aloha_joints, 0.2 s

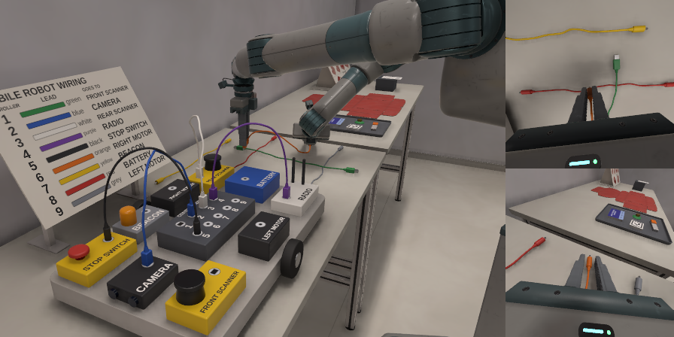R joints 75 4 -124 74 38 -94 -41, 725 -154 24, 58 -63 -52, -74 -67 0, 25. L joints 78 10 -93 43 86 -77 -118, 785 129 66, 0 0 -100, 48 -88 1, 13. Torso joints 824. Base. Camera -289 996 542, 70 -59 -39, -65 -76 0
[1.355, 0.180, -1.631, 0.752, 1.493, -1.338, -2.054, 0.10, 1.309, 0.068, -2.171, 1.291, 0.667, -1.638, -0.708, 0.19, 0.824, 0.000, 0.000, 0.000]

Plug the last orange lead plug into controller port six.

[1.355, 0.180, -1.631, 0.751, 1.493, -1.339, -2.055, 0.00, 1.297, 0.066, -2.175, 1.273, 0.658, -1.623, -0.708, 0.19, 0.824, 0.000, 0.000, 0.000]
